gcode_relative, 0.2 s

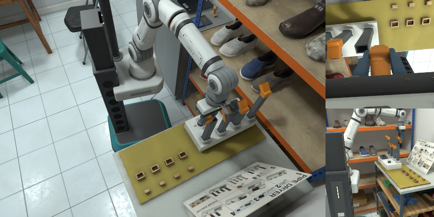R 215 -534 323, -1 0 -100, -98 -21 1, 35. Base. Camera -71 -888 1044, 15 51 -84, 97 -26 2

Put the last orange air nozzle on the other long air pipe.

G91 G1 X27.6 Y6.7 Z9.1 A0.0 B0.0 C0.0 S0.0
